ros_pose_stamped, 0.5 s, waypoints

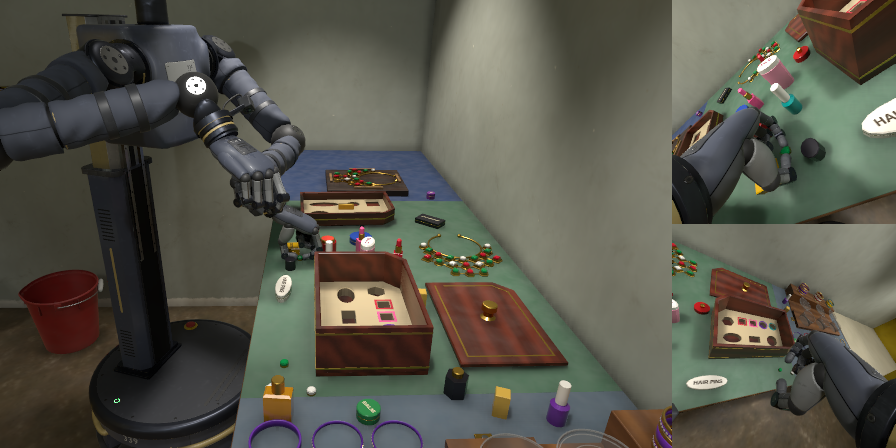R 478 -364 983, 5 -2 -100, 96 -26 5, 16, tips 17 25 106, 17 68 108, 6 44 74, -10 40 66, -21 39 60. L 469 -124 776, 5 2 -100, -93 -36 -5, 6, tips 17 -27 106, 20 -51 107, 7 -45 63, -10 -41 57, -21 -41 51. Base. Camera 807 -1054 1290, -25 89 -39, 96 28 2
right_pose: {position: {x: 0.4777, y: -0.3639, z: 0.9826}, orientation: {x: 0.795, y: 0.607, z: 0.015, w: 0.022}}
right_gripper: {position: 0.0156}
right_thumb: {thumb_x: 0.0170, thumb_y: 0.0254, thumb_z: 0.1064}
right_index: {index_x: 0.0172, index_y: 0.0683, index_z: 0.1076}
right_middle: {middle_x: 0.0064, middle_y: 0.0436, middle_z: 0.0740}
right_ring: {ring_x: -0.0096, ring_y: 0.0401, ring_z: 0.0664}
right_little: {little_x: -0.0212, little_y: 0.0386, little_z: 0.0595}
left_pose: {position: {x: 0.4686, y: -0.1245, z: 0.7762}, orientation: {x: -0.825, y: 0.565, z: -0.015, w: 0.021}}
left_gripper: {position: 0.0058}
left_thumb: {thumb_x: 0.0169, thumb_y: -0.0271, thumb_z: 0.1061}
left_index: {index_x: 0.0203, index_y: -0.0511, index_z: 0.1074}
left_middle: {middle_x: 0.0066, middle_y: -0.0447, middle_z: 0.0632}
left_ring: {ring_x: -0.0095, ring_y: -0.0411, ring_z: 0.0565}
left_little: {little_x: -0.0213, little_y: -0.0409, little_z: 0.0513}
base: {forward: 0.0000, left: 0.0000, turn_left: 0.000}

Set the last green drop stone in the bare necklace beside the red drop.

right_pose: {position: {x: 0.4784, y: -0.3641, z: 0.9823}, orientation: {x: 0.795, y: 0.607, z: 0.014, w: 0.022}}
right_gripper: {position: 0.0157}
right_thumb: {thumb_x: 0.0169, thumb_y: 0.0253, thumb_z: 0.1064}
right_index: {index_x: 0.0173, index_y: 0.0679, index_z: 0.1074}
right_middle: {middle_x: 0.0064, middle_y: 0.0432, middle_z: 0.0736}
right_ring: {ring_x: -0.0096, ring_y: 0.0401, ring_z: 0.0665}
right_little: {little_x: -0.0210, little_y: 0.0391, little_z: 0.0592}
left_pose: {position: {x: 0.4695, y: -0.1223, z: 0.8236}, orientation: {x: -0.825, y: 0.564, z: -0.015, w: 0.023}}
left_gripper: {position: 0.0050}
left_thumb: {thumb_x: 0.0169, thumb_y: -0.0260, thumb_z: 0.1056}
left_index: {index_x: 0.0203, index_y: -0.0479, index_z: 0.1054}
left_middle: {middle_x: 0.0066, middle_y: -0.0442, middle_z: 0.0658}
left_ring: {ring_x: -0.0103, ring_y: -0.0416, ring_z: 0.0586}
left_little: {little_x: -0.0208, little_y: -0.0408, little_z: 0.0534}
